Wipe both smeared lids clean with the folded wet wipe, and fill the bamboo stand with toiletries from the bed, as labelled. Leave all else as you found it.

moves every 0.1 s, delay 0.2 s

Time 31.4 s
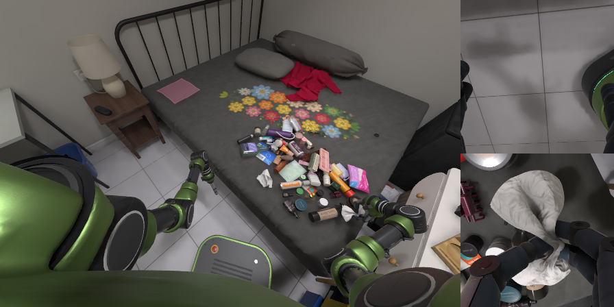C555 R652707302494599508527509404000t500507639i512519645m488519645e579652242 L467737358501600505553503415126t500575645i512426647m488426647e450651290

R429522454500466489500
R435527459498468488500
R450534469496476492500
R469538481494484497500
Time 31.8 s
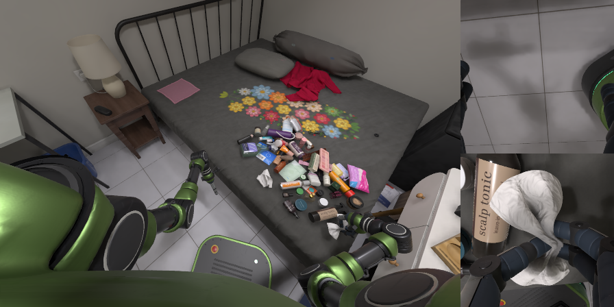C555 R629713287501600509562507422000t500507639i512519645m488519645e558656233 L467737358501600505553503415126t500575645i512426647m488426647e450651290

R485541490493492502500
R494539496493497504500
R498527498495499504500
hold
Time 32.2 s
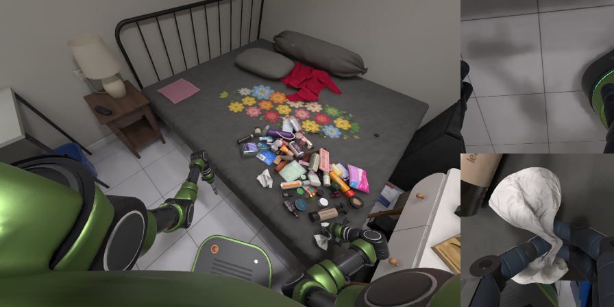C555 R619725280503600504576500434000t500507639i512519645m488519645e554656231 L467737359501600505553503415126t500575645i512426647m488426647e450651290

hold
hold
R500500500
hold
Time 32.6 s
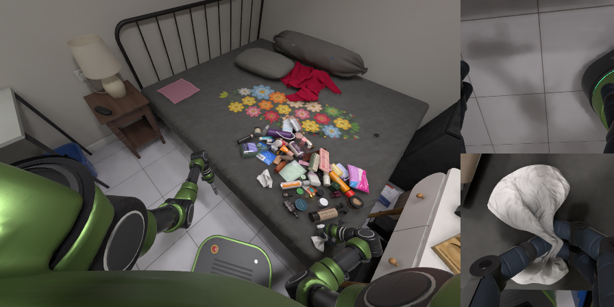C555 R619730280500600500576500435000t500507639i512519645m488519645e556656232 L467737358501600505553503415126t500575645i512426647m488426647e450651290

R500490500
R500473500
R508458506500505498500
R523451516502514495500
R539453529503524492500
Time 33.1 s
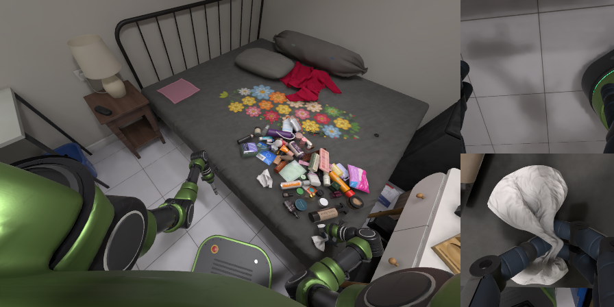C555 R619726280500600500576500435000t500507639i512519645m488519645e555656232 L467737358501600505553503415126t500575645i512426647m488426647e450651290

R551458539505531489500
R558464547505535488500
R561471551505537488500
R563478554504539488500
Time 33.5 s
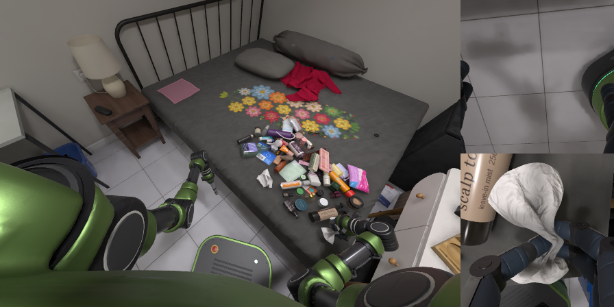C555 R632711289510600502556496417000t500507639i512519645m488519645e561656235 L467737359501600505553503415126t500575645i512426647m488426647e450651290

R564486555504540488500
R564493556503541488500
R564500557503542488500
R558505553503539489500
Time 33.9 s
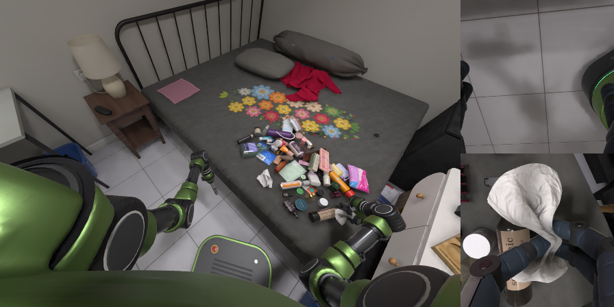C555 R652705306522597498515494401000t500507639i512519645m488519645e573653244 L467737358501600505553503415126t500575645i512426647m488426647e450651290

R548507545504533490500
R534507532504524492500
R519504518503514494500
hold
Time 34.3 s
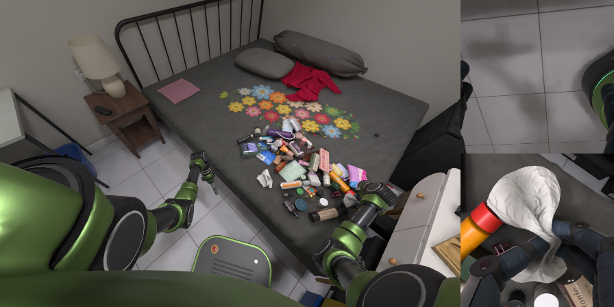C555 R671707322530595489473497404000t500507639i512519645m488519645e584647257 L467737358501600505553503415126t500575645i512426647m488426647e450651290

hold
hold
hold
hold
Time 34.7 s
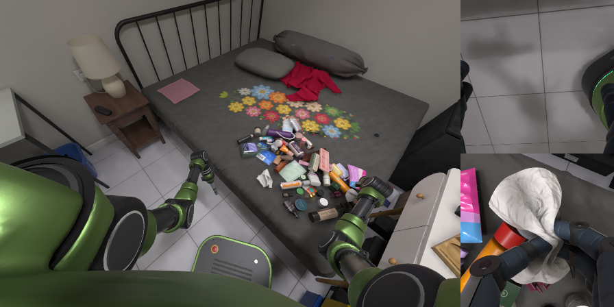C555 R674707325532594488465500406000t500507639i512519645m488519645e585646258 L467737358501600505553503415126t500575645i512426647m488426647e450651290

hold
hold
R503509499503500509500
R507519499505500517500
R510526500507500522500
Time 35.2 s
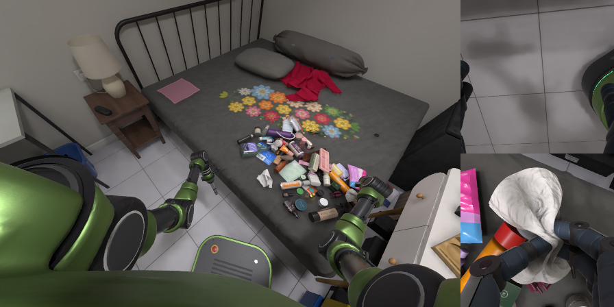C555 R674708325531595489465500406000t500507639i512519645m488519645e586646259 L467737358501600505553503415126t500575645i512426647m488426647e450651290

R509528500508500522500
R506527499507500517500
R503525498505500511500
R502518493
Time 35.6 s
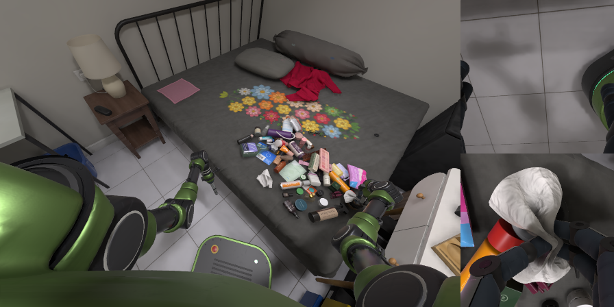C555 R677717326508600496465499406000t500507639i512519645m488519645e598639262 L467737358501600505553503415126t500575645i512426647m488426647e450651290

R503511488
R507505486
R511505487
R515505494
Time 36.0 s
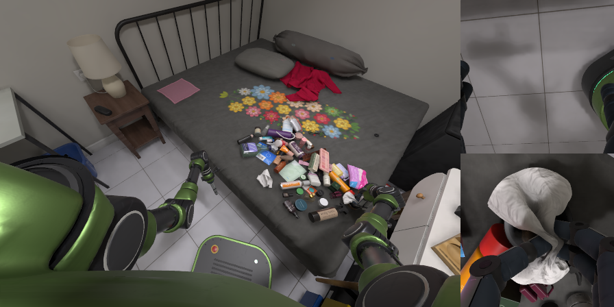C555 R678721324503600499465500406000t500507639i512519645m488519644e603637263 L467737358501600505553503415126t500575645i512426647m488426647e451651290

R515505501
R511504509
R504504514
R494504514
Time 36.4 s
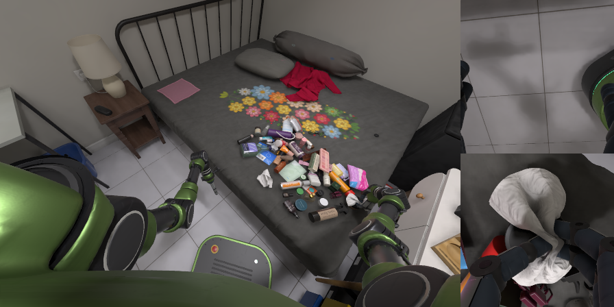C555 R683721324502600499465499406000t500507639i512519645m488519644e609631266 L467737359501600505553503415126t500575645i512426647m488426647e451651290

R487505511
R482505503
R481505495
R485505487
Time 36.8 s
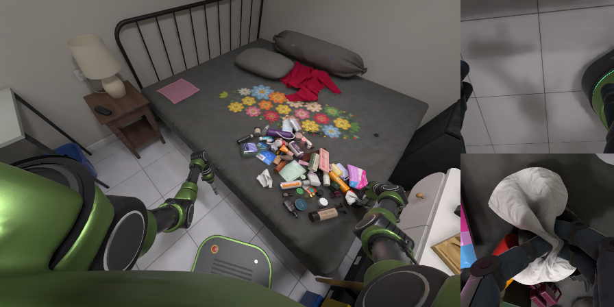C555 R681721327503600498465500406000t500507639i512519645m488519644e608631267 L467737359501600505553503415126t500575645i512426647m488426647e450651290

R491505483
R500505483
R508505486
R513505493
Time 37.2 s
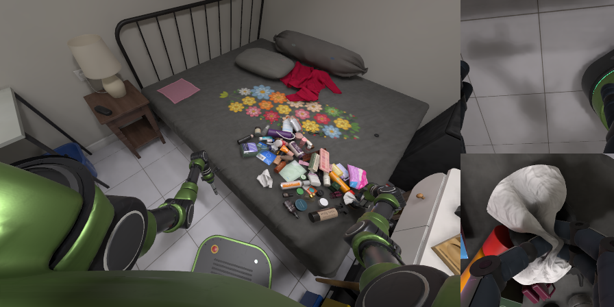C555 R679721324503600499465500406000t500507639i512519645m488519644e603636263 L467737358501600505553503415126t500575645i512426647m488426647e450651290

R514505501
R510504508
R503504514
R494504514
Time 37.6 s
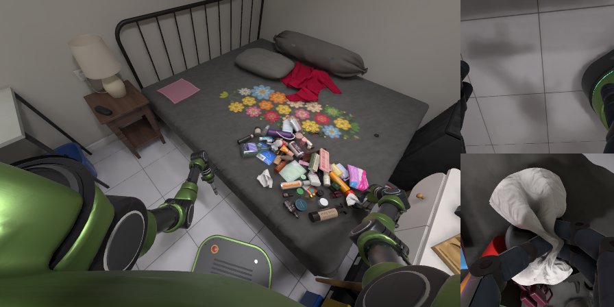C555 R683721324503600499465499406000t500507639i512519645m488519644e609631266 L467737359501600505553503415126t500575645i512426647m488426647e451651290

R487504511
R482504503
R481505495
R485505487
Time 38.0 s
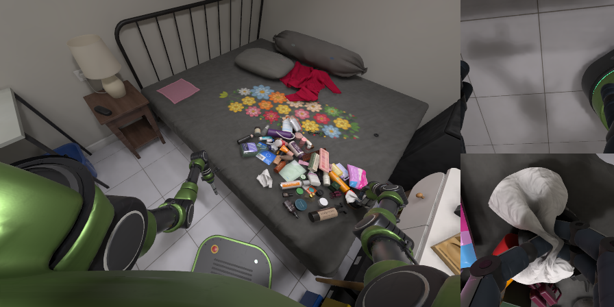C555 R681721327503600498465500406000t500507639i512519645m488519644e607631267 L467737358501600505553503415126t500575645i512426647m488426647e450651290

R492505483
R501505483
R508505486
R513505493
